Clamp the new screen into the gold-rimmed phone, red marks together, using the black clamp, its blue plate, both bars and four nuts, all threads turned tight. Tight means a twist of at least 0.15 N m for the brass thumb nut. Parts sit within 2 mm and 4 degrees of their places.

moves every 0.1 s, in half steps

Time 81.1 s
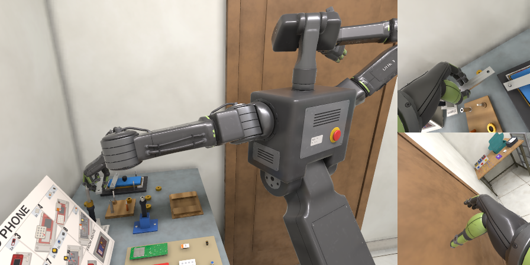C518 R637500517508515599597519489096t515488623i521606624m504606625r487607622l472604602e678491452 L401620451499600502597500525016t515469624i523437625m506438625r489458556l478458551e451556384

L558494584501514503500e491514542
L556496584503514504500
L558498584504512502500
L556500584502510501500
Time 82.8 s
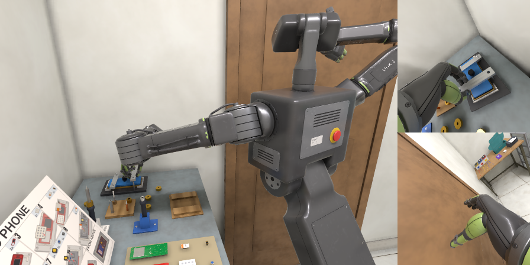C518 R637500517508515599597519489096t515488623i521606624m504606625r487607622l472604602e677491452 L424627484498600502599502512016t515469624i523437625m506437625r490457555l478458551e450566410

L500502500
hold
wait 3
L502498501497498501500
L501500503
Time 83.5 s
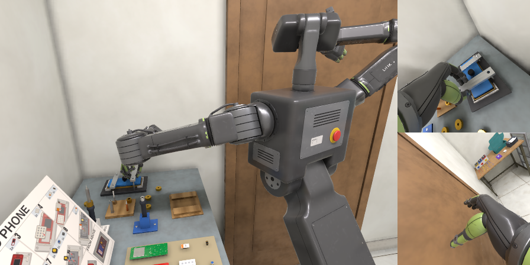C518 R637500517508515599597519489096t515488623i521606624m504606625r487607622l472604602e677491452 L423627484497600500599503512016t515469624i523437625m506437625r490457555l478458551e450566411

L501504503
L500508500
L501510498
L501510498
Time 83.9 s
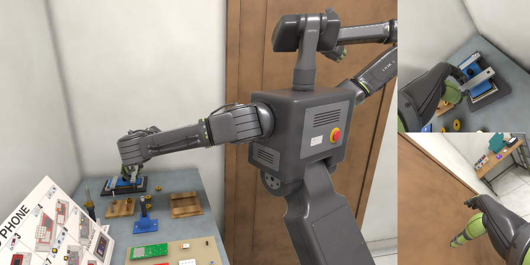C518 R637500517508515599597519489096t515488623i521606624m504606625r487607622l472604602e677491452 L423629484497600499599503512016t515469624i523437625m506437625r490457555l478458551e450567412

hold
hold
hold
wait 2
L502506501
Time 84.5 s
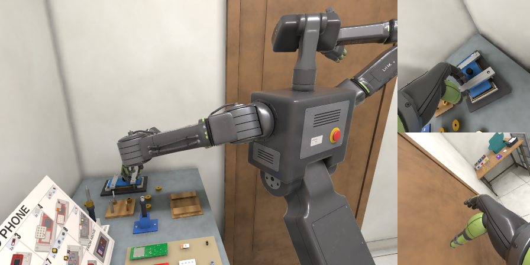C518 R637500517508515599597519489096t515488623i521606624m504606625r487607622l472604602e677491452 L423630484497600500599503512016t515469624i523437625m506437625r490457555l478458551e450567412

L502514501
L502516501
L502510501
L502504501
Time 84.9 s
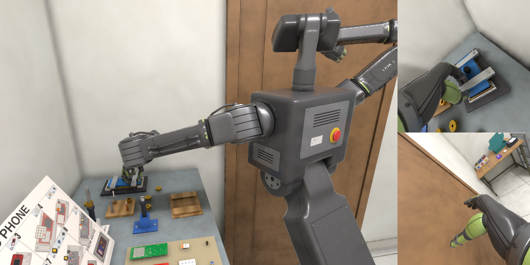C518 R637500517508515599597519489096t515488623i521606624m504606625r487607622l472604602e677491452 L423634484497600500599503512016t514469624i523437625m506437625r490457555l478458551e451568413

hold
hold
L501500498
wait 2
Lt501483495i499508498m499510496
L500494500t500494499i500503500m500504499
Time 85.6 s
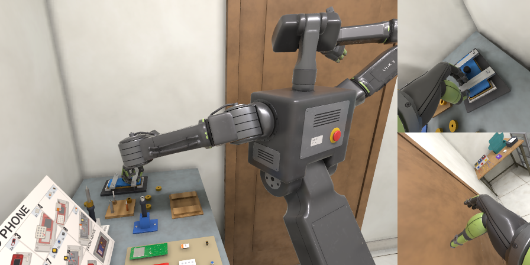C518 R637500517508515599597520489096t515488623i521606624m504606625r487607622l472604602e677491452 L423633484497600500599503512017t514469624i523437625m506437625r490457555l478458551e451568412

L502478501t500501500i500499500m500499500
L504458497t500503500i500497500m500497500
L509452485t500503500i500495500m500496500
L521456465500498500500t500502500i500497500r500501501l500501501
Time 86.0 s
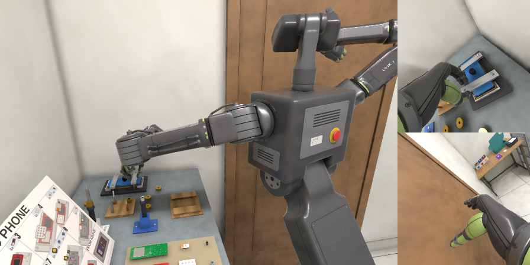C518 R637500517508515599597519489096t515488623i521606624m504606625r487607622l472604602e677491452 L425626482497600500599503512024t514472624i523433625m506434625r490457556l478458551e450566410

L539470441501486498500t500506500i500495500m500494500r500501502l500500503
L552484418501474498500m500495500r500500505l500501504
L557494407499466497500t501505500i500497500m500496500r500501504l501502506e500486449
L557498407500462496500r500502506l501502504e502484454
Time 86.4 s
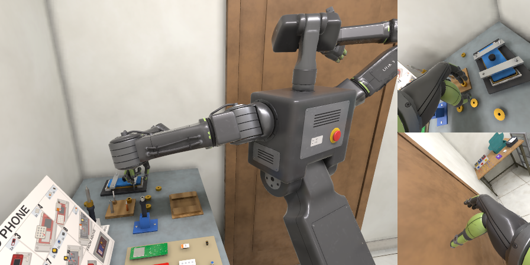C518 R637500517508515599597519489096t515488623i521606624m504606625r487607622l472604602e677491452 L434623467498600500596502528034t514477624i523429625m506428625r490458560l478459556e449563399

L556504409499464497500i500499500r500501505l501500502
L552510416499470497500r500500504l501500501
L540520437r500500502l500500501
L525528461499494497500
